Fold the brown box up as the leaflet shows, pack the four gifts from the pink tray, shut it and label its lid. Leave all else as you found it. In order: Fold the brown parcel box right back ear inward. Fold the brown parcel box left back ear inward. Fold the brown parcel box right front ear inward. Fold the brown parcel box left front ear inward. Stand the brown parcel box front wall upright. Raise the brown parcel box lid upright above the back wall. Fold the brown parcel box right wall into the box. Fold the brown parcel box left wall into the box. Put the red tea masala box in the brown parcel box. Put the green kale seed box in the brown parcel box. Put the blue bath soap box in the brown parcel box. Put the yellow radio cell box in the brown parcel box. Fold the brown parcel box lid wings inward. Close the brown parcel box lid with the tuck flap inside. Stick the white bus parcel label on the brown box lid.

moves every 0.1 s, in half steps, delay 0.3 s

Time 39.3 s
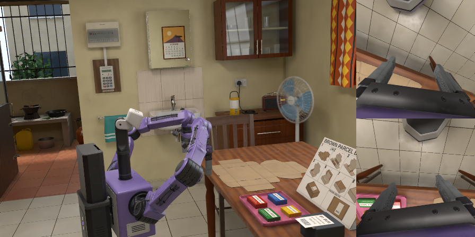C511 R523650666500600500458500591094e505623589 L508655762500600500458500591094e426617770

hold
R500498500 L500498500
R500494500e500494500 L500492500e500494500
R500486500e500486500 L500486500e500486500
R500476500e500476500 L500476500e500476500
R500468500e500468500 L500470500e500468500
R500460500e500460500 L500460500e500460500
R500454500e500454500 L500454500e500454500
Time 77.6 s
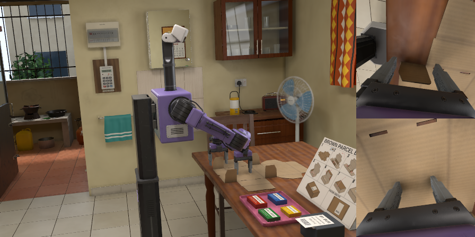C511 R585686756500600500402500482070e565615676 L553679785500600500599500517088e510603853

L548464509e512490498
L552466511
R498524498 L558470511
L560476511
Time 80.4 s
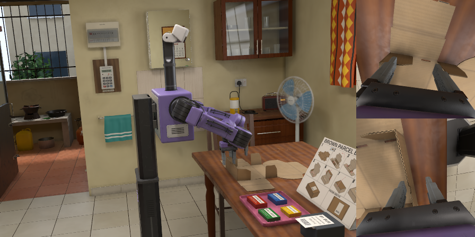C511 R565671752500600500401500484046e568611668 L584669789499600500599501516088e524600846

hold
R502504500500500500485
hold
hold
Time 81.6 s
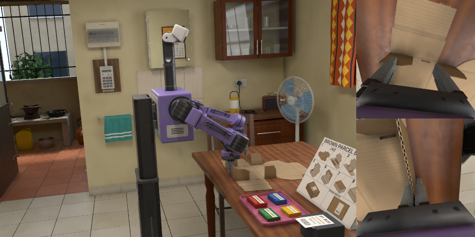C511 R567683752500600500401501486007e565616669 L584669789499600500599501516088e524600846

L504484502
L508464502
L538456503500502496500e514486494
L568470509500504498500e532496475
L598488510500506500500e547504457
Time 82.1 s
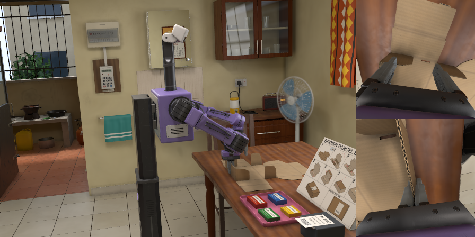C511 R567683752501600500401501486007e565616669 L584668789499600500599501516088e524600846

L608498510500506500500e555504447
L612500510500506500500e559502439
L606504510500506500500e553502437
L576516509
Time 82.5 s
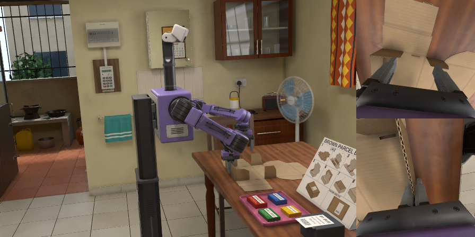C511 R567683752501600501401501486007e565616669 L595663790500600500599500514088e528598843

L540532505
L512554504500502498500
L502568504
L502576502e496532484
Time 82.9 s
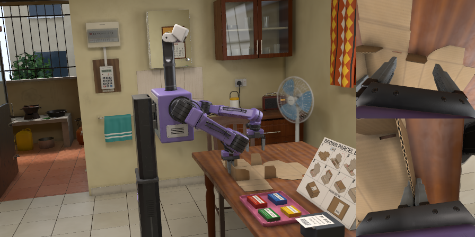C511 R567683752501600500401501486007e565616669 L611664791499600500599501511088e538599832

L500574500e496534482
L490554500
L480526500
L476496500
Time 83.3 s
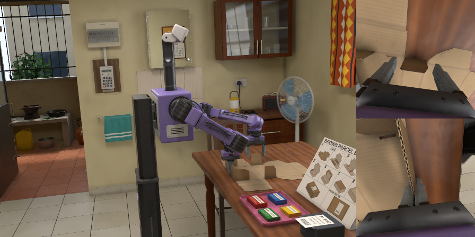C511 R567683752501600501401501486007e565616669 L611675792500600500600500510088e539602829

L476478500
L476468498
L470466499
L462466497e481488532
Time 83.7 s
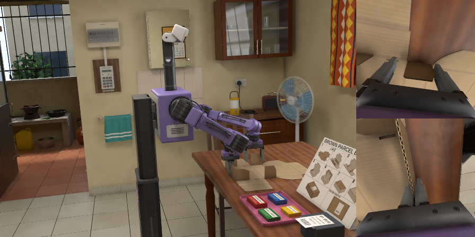C511 R567683752501600501401501486007e565616669 L608678791500600500599500510088e537605830

L458468497e477490532
L450474495e475492532
L446480495e475490530
L440488495e473492530
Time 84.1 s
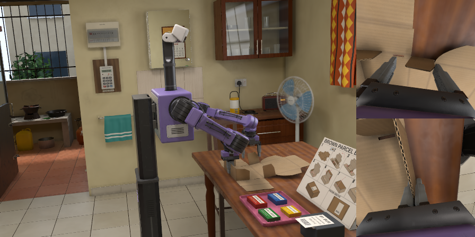C511 R566683752500600501401500484007e565616669 L603672791501600501599499510089e534602835

L440496495e472494528
L440506495e472498524
L444512495e474500520
L452520497e478504514
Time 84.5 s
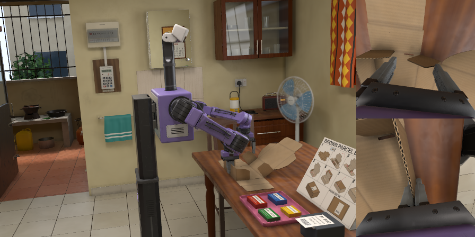C511 R566683752500600501401500483007e565616669 L594667790502600501599498510089e529600841

L464524497
L478524498
R504520500 L490524500498500508484
L498524502
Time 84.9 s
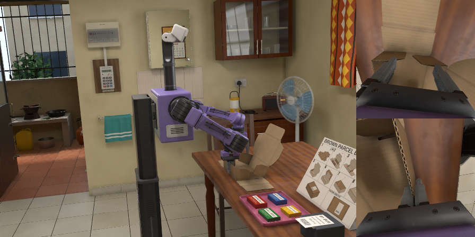C511 R566683752500600501401500483007e565616669 L585666789503600501599497510088e524599846

L502520502498500506482
L502522504
L504520504500500504491
L504528504
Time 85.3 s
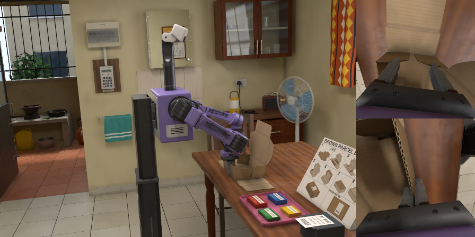C511 R566683752500600501401501483007e565616669 L583668789502600501599498510058e523600846

L506532502500500504504
L506534492498500504500
L510532482498500504515
L514530472
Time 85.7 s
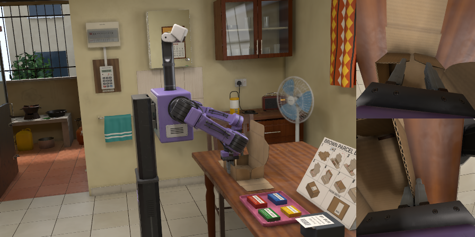C511 R566683752501600501401501483007e565616669 L582669788502600501599498510045e523600846

L511536468e520522476
L510536480
L508534492
hold
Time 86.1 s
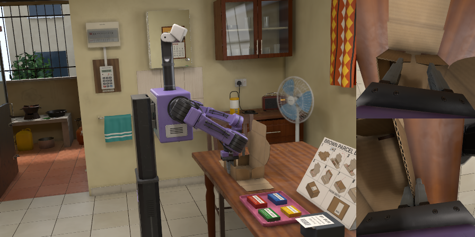C511 R566683752501600501401501484007e565616669 L583669784502600501599498511060e525600845

hold
hold
R502512498498500500515
R502502496
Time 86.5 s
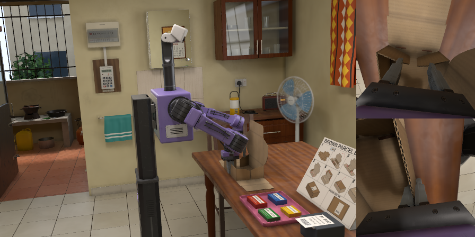C511 R566683752500600501401500484007e565616669 L583669782501600501599499510060e527602843

R506466492e508486484
R506432484e516472474 L506530508
R508412476e519462466 L506530508
R507410470e521456466
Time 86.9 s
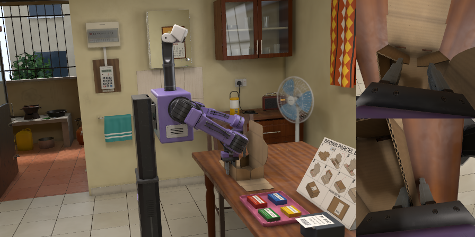C511 R566683751500600500401500484022e565617669 L583669782502600500599498510060e527602843

R509420462e519456458
R513438450498504502478e513460448
R527462424498532502500e503466424
R538484397496564502500e490468402
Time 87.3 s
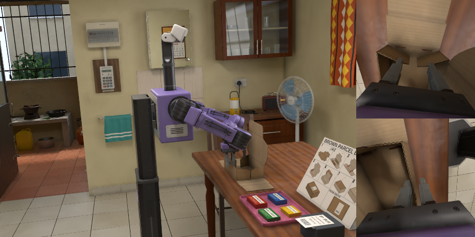C511 R566669747501600500401501484022e568611664 L583669782502600500599498510060e527602843

R546500377494590500500e478470388
R546504371494598500500e468470389
R550510373494600500500e462470395
R556518377494600502500e456472403
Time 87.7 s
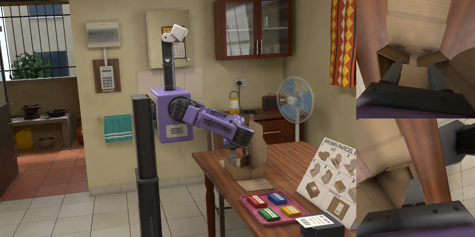C511 R569662733501600499400501506000e569605652 L583669782502600500599498510060e527602843

R566530385494598502500e457478421 L506530508
R572542391494598502500e459484437
R576550397492598500500e465492453
R576558403494594500500e471496464
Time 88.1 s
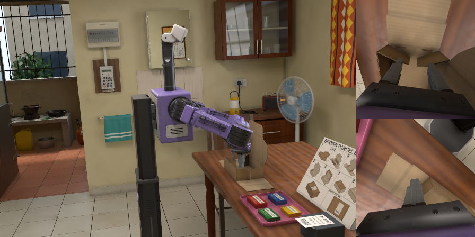C511 R577663710499600497421502562000e563600633 L583669782502600500599498510060e527602843

R571572417494568500500e478508478
R557584433498538500500e484516490
R535578461498514500500e490524502
R520560484
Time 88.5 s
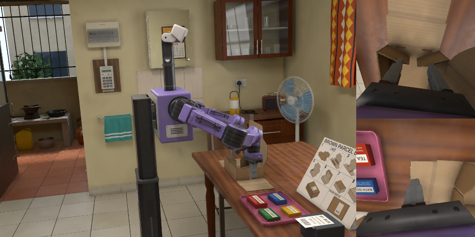C511 R589671692497600494468504595000e556598623 L583669782502600500599498510060e527602843

R508542500
R506534504
R504524504
hold
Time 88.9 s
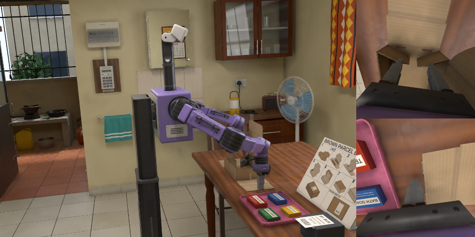C511 R595683685496600494479505598000e554601622 L583669782502600500599498510060e527602843

hold
hold
R504506516
R504506528500498502500
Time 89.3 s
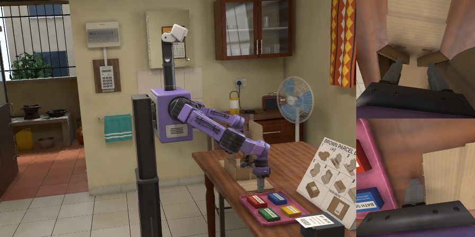C511 R595686685497600494479505598000e554602623 L583669782502600500599498510060e527602843

R505506532
R504504528
R504504516
R504502512
R504496512
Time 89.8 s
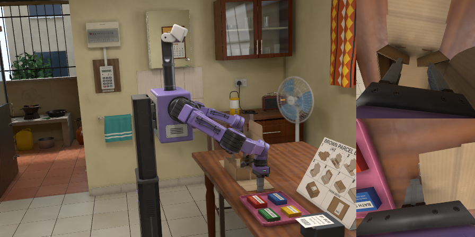C511 R595686687497600494478505597000e555602625 L583669782502600500599498510060e527602843

R504486514
R504476516512500504500
R502470516524500506500
R502470518538500509500e469490463
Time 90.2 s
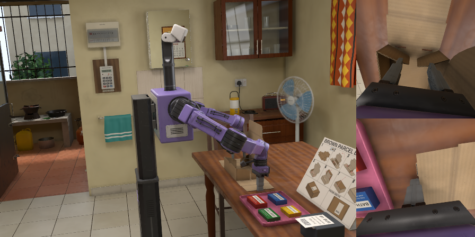C511 R595686688496600493479506598000e556602625 L583670782502600501599498510060e527602843

R500470520544498511500
R500474524548498511500
R500474528548498511500
R501476530548500511500
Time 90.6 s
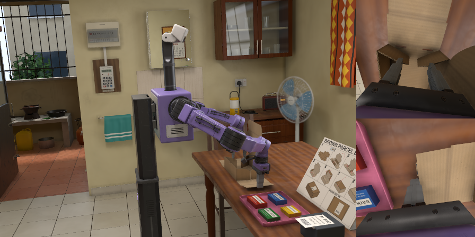C511 R595681689494600504479495598000e554600622 L584670782502600501599498510060e527602843

R499480532550500511500
R499484534550500511500
R499492534550500511500e478518490
R503500534550504509500e478526494
